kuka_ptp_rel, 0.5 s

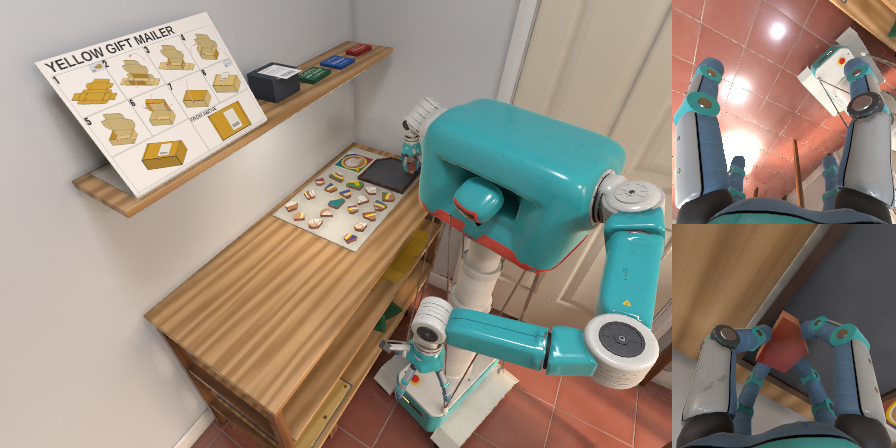R joints -56 -2 75 104 50 -95 -6, -261 -536 877, -5 5 -100, 16 -99 -5, 31, tips 0 -23 123, 28 0 123, 0 21 122, -27 0 122. L joints 71 38 -78 91 -101 79 -23, 462 139 953, 0 0 -100, 0 -100 0, 126, tips 0 73 123, 73 0 123, 0 -73 123, -73 0 123. Torso joints 558. Base. Camera 851 364 1797, -45 -60 -66, -77 63 -5

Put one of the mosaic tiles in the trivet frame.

R: PTP_REL {A1 -0.32, A2 1.64, A3 1.92, A4 -7.70, A5 0.54, A6 2.31, A7 -0.55}
R: GRIP(16.5)
L: PTP_REL {A1 0.09, A2 0.10, A3 0.07, A4 0.15, A5 0.09, A6 0.10, A7 0.05}
SET_torso({t1 -1.3})
